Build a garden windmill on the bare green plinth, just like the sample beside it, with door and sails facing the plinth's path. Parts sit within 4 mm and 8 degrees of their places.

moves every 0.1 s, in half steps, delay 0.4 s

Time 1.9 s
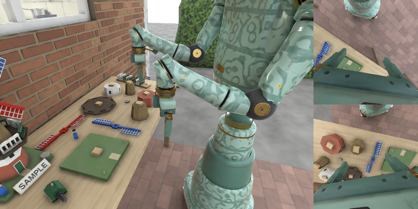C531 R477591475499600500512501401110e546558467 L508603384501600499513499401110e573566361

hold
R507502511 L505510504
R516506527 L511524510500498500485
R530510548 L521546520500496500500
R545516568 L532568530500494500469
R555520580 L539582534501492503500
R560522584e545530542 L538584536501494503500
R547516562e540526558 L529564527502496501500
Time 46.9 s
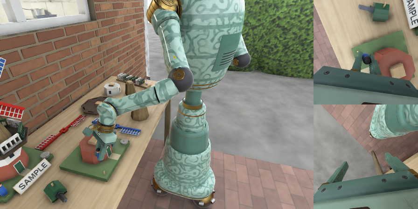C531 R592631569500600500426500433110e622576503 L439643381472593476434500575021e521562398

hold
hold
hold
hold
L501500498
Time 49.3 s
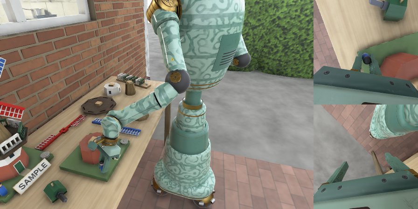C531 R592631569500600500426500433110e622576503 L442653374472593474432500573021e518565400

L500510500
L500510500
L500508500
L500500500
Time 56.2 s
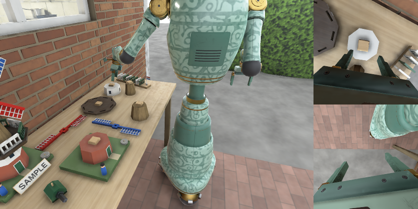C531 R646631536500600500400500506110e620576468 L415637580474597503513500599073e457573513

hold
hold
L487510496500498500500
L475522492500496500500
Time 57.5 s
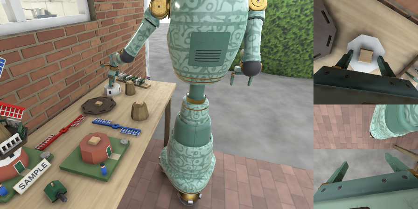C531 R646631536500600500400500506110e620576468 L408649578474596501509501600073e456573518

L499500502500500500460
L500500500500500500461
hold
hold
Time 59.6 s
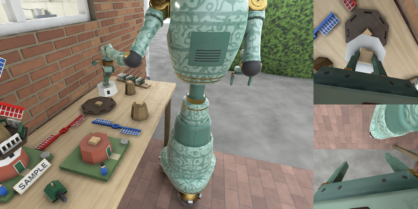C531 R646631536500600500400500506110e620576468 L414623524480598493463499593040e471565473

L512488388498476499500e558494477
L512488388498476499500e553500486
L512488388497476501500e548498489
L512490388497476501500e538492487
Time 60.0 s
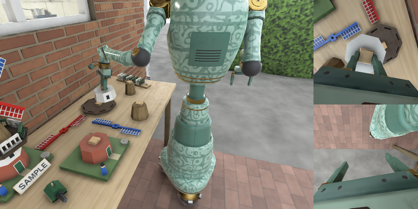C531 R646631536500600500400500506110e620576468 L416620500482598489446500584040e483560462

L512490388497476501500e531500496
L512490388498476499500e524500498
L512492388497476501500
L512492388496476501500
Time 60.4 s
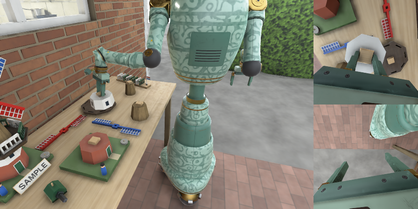C531 R646631536500600500400500506110e620576468 L418618475485598486432500573040e495560458

L513492386496474501500
L510492389497476503500e497496497
L511496392497476503500e489508507
L513502393497476501500e481498500
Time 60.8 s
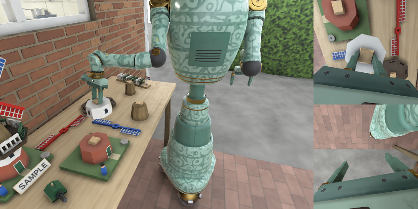C531 R646631536500600500400500506110e620576468 L421616451487598482420500560040e500559457

L512504396496478501500e473486493
L507510422495482503500
L505516449495488503500
L501510477497494501500
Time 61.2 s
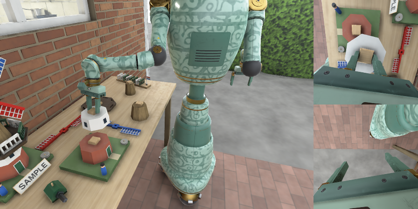C531 R646631536500600500400500506110e620576468 L423615426490597479410500544040e499557455

L499500496
hold
L499498502
hold
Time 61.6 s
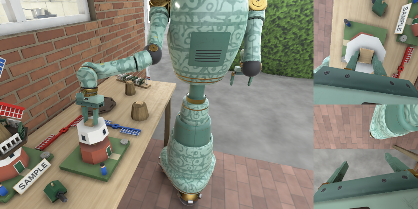C531 R646631536500600500400500506110e620576468 L425618408492597476405500531040e494554454

hold
hold
hold
hold
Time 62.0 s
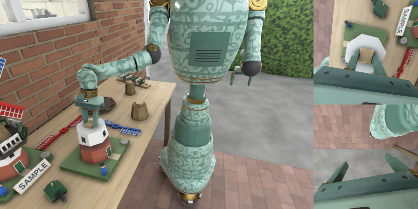C531 R646631536500600500400500506110e620576468 L425618407492597475405500530040e494554454

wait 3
L498498499
L499500496
L502502494500498500500
L503502492
L503504492498498499500
L502504494498498499500
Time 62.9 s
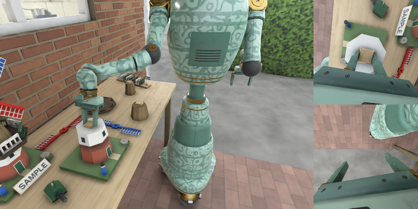C531 R646631536500600500400500506110e620576468 L425618407492597475405500530040e493554454

L503506499
L500506500
L500506500
L500508500
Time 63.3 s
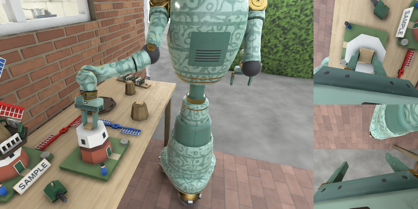C531 R646631536500600500400500506110e620576468 L425620406493596475404500529040e492554455

L502508501
L500506500
L500508500
L500510500
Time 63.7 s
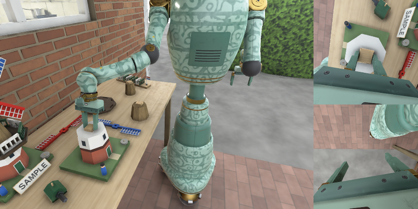C531 R646631536500600500400500506110e620576468 L425622405493596475404500529040e491555455

L500508500
L500506500
L500506500
L500508500
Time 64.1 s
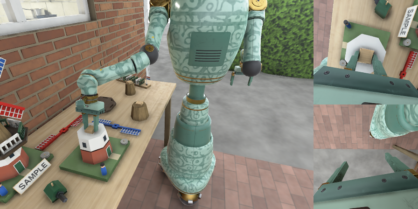C531 R646631536500600500400500506110e620576468 L425624405493596475404500529040e490555456

L500510500
L498500499500500500500
hold
hold
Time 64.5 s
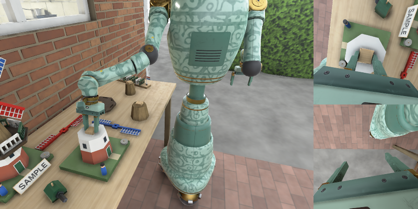C531 R646631536500600500400500506110e620576468 L426625405492596474404500529040e490556456

L500500500
hold
hold
L500498500
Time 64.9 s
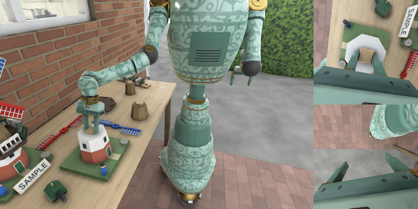C531 R646631536500600500400500506110e620576468 L425625405493596474404500529040e490556456

hold
hold
hold
L500498500500500500518
L500500500
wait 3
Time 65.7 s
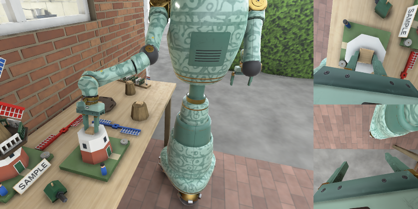C531 R646631536500600500400500506110e620576468 L425625405492596474404500529040e490556456

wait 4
L502500501503500499500
hold
hold
L500496500
L500484500
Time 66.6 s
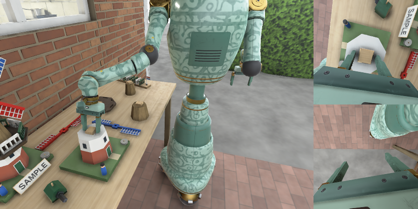C531 R646631536500600500400500506110e620576468 L425625405492596474404500529058e490556456

L499470502
L495464521
L488466549
L483480576
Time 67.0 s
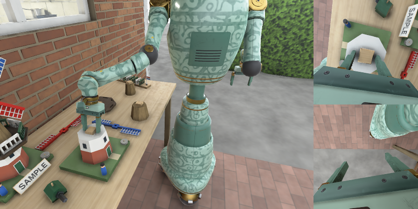C531 R646631536500600500400500506110e620576468 L426625405493597475404500529058e490555456

L478496596e511526516
L476506604e502532524
L476512604500498500505e496530524
L476516604e489528526
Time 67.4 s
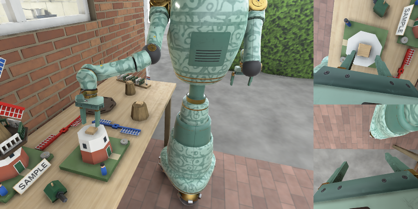C531 R646631536500600500400500506110e620576468 L424618410493596475404500529058e494554455

L478518602e484530528
L476518604e479530531
L476520604e476530534
L476522602e473528537
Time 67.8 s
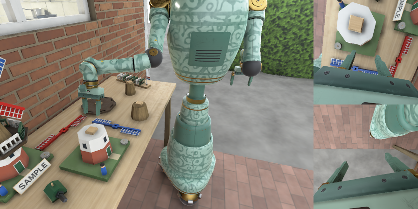C531 R646631536500600500400500506110e620576468 L420619432492596474404500528063e495560459

L477522600503500499503e471528541
L479522601e468528544
L479522601500500500505e467528548
L477524600e466524552
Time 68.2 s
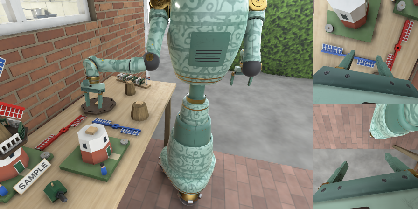C531 R646631536500600500400500506110e620576468 L415623454492596474404500528063e491567465

L477524600500500500507e464522556
L477526600e464520557
L478526598e463518559
L478528598
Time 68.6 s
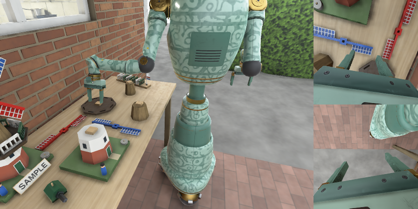C531 R646631536500600500400500506110e620576468 L410628476493597475404500528063e485573475

L478532598
L478536596
L481538587502500501505
L486536561
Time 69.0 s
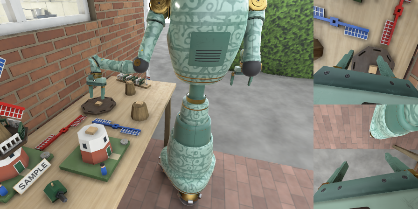C531 R646631536500600500400500506110e620576468 L404634498493596475404500527070e477577488

L490530535500500500497
L495518515
hold
hold
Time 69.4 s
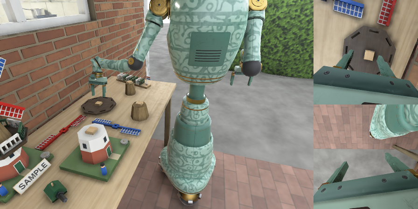C531 R646631536500600500400500506110e620576468 L400642518493596475404500527075e468578501

hold
hold
hold
hold
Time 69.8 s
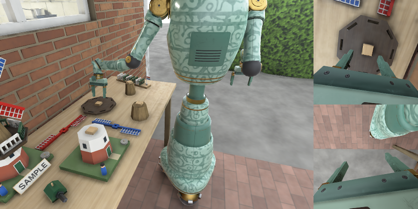C531 R646631536500600500400500506110e620576468 L398647523493596474404500527072e465578506

L495512496
L488526492500498500500
L484538490502496501500
L489546490501496503500
L494542492499496502500
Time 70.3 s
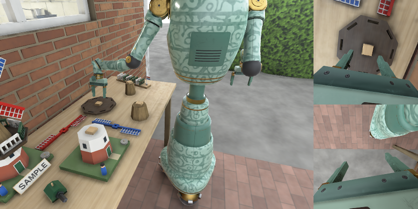C531 R646631536500600500400500506110e620576468 L398647523493597475404500527072e466578506

L499532496
L498516499
hold
hold
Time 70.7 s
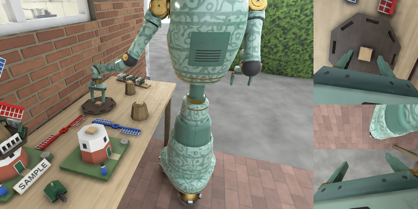C531 R646631536500600500400500506110e620576468 L396656520493596475403500525072e462576508

L502500501500500500460
L502500501500500500460
L500500500500500500460
L500500500500500500490
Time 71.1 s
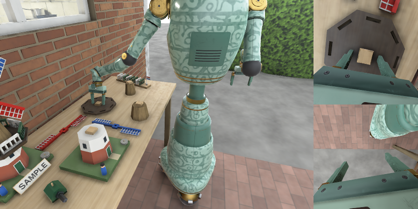C531 R646631536500600500400500506110e620576468 L395659520493596474403500524072e460575510

L500500500500500500490
L500500500500500500490
hold
hold
hold
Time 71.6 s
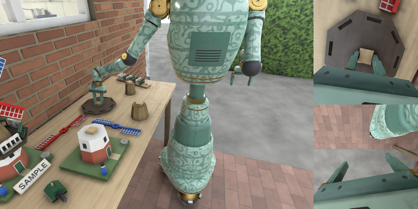C531 R646631536500600500400500506110e620576468 L395659520493596474403499524040e460575510

hold
L501480496
L502458488
L502440463500502500500
L506428437
L508428418
L508434412e529496440
L508438408e528492442
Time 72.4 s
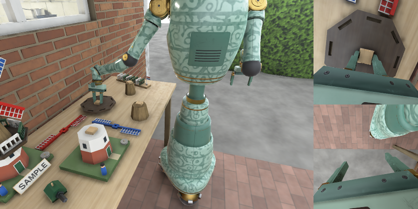C531 R646631536500600500400500506110e620576468 L396655519493596475403499524040e462576507

L511440405498502499500e526486441
L511444405e524482443
L509446404e521478444
L510446402500500500500e520476446
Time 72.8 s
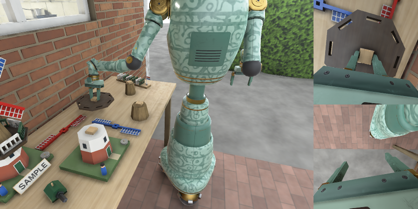C531 R646631536500600500400500506110e620576468 L397640504493597475403499525040e468576493

L512448403500502500500e519474449
L511450405
L510450402
L510454400
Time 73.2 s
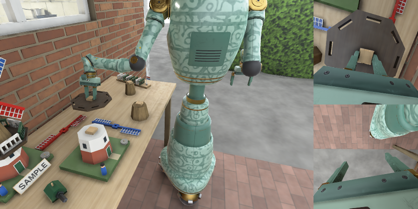C531 R646631536500600500400500506110e620576468 L399628483493597475403499526040e474572480

L511458398
L513462399500502500500e511470466
L513470399
L512490401
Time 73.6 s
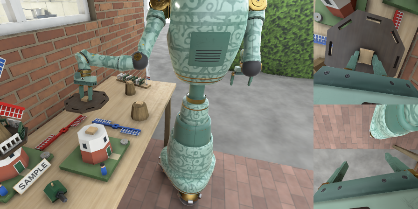C531 R646631536500600500400500506110e620576468 L402617462492597475404499527040e478566469

L510508408
L508526439497500501500
L504534474
L503526492
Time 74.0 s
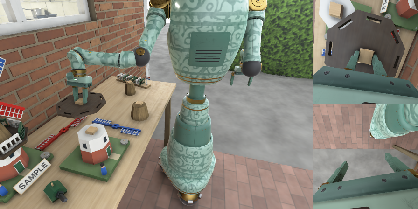C531 R646631536500600500400500506110e620576468 L404609440493597476404500528040e481558461

hold
hold
hold
hold
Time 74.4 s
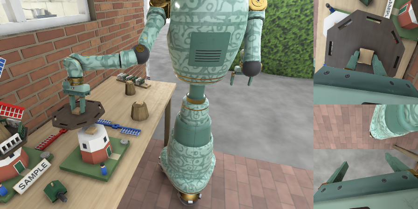C531 R646631536500600500400500506110e620576468 L406614426492597475404500528040e480556459

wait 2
L512492489
L526484473
L546476450
L562474434501500498500e543488479
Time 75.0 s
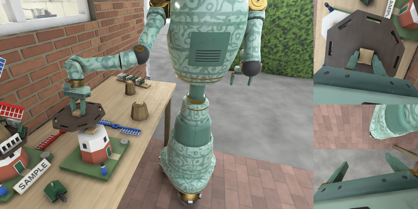C531 R646631536500600500400500506110e620576468 L406615426492597475404500528040e480556459

L567482427e542490482
L562498434
L545514454
L523526476
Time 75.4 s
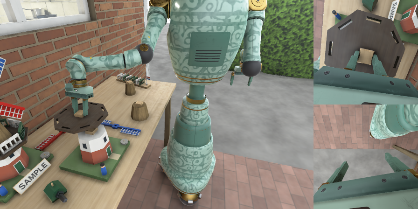C531 R646631536500600500400500506110e620576468 L413612418492597475404500529040e485555457

L509520492500500500500
hold
hold
hold
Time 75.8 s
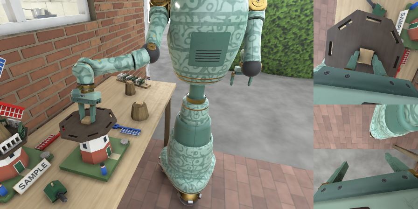C531 R646631536500600500400500506110e620576468 L424613406493597476404500528040e492553454

hold
L499502502
L499506502
L500508500
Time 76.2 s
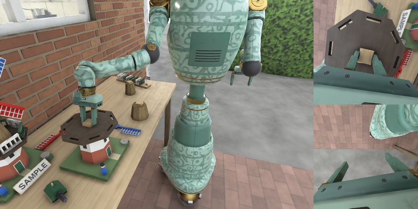C531 R646631536500600500400500506110e620576468 L425615405493597476404500529040e492554454

L500508500
L500508500
L500508500
L499508502
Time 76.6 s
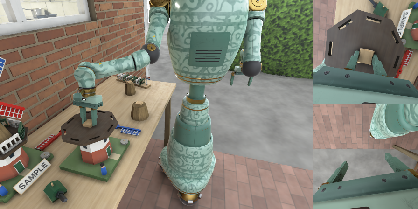C531 R646631536500600500400500506110e620576468 L425616405493597476404500529040e492554454

L499510504
L499514504
L498498499500500500500
L498488499
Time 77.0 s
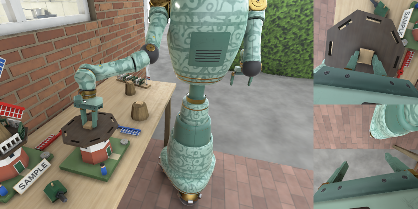C531 R646631536500600500400500506110e620576468 L425618405493597475404501528040e491554455

hold
L497496501
hold
hold
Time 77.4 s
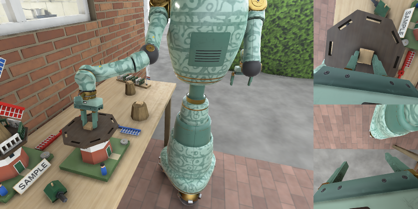C531 R646631536500600500400500506110e620576468 L425618405494597475404501529040e491555455

hold
L497500501501500503500
L497504501
L497506501
L497508501
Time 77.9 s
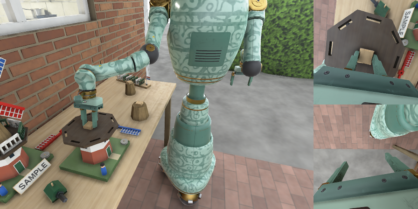C531 R646631536500600500400500506110e620576468 L425618405494597475404501528040e491554455

L497508503
L497508503
hold
L497502501
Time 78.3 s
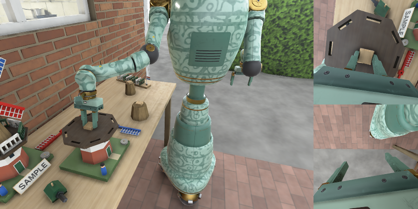C531 R646631536500600500400500506110e620576468 L425619405494597476404501528040e491554455

hold
hold
L500498500500500500500
hold
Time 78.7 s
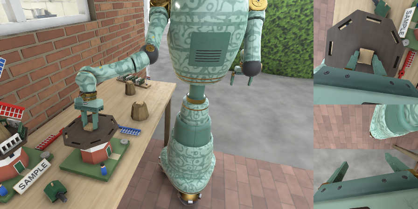C531 R646631536500600500400500506110e620576468 L425620405493597475404501528040e490555455

hold
hold
L498500499500500500518
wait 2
L502500501
hold
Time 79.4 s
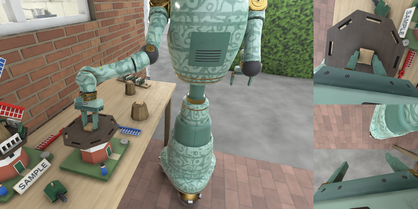C531 R646631536500600500400500506110e620576468 L425620405493597475404501528040e491555455

hold
hold
L499484502
L500468506502500501500
